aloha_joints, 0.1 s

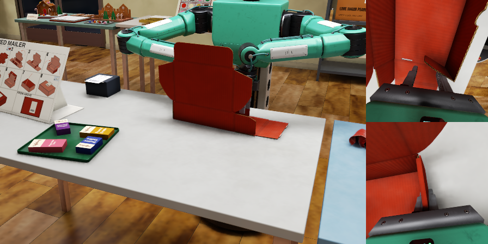R joints 78 36 -91 115 52 -84 85, 585 -118 22, 44 -3 -90, -7 -100 0, 9. L joints 92 36 -97 104 89 -83 -25, 568 134 58, 0 0 -100, -100 6 0, 50. Torso joints 543. Base. Camera 1884 458 567, -84 -37 -39, -41 91 0
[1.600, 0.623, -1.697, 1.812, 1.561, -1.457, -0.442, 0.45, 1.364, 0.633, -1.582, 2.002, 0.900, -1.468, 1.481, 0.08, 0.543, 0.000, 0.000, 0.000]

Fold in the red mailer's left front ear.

[1.596, 0.591, -1.691, 1.862, 1.550, -1.459, -0.357, 0.45, 1.363, 0.635, -1.587, 2.009, 0.885, -1.461, 1.478, 0.00, 0.543, 0.000, 0.000, 0.000]
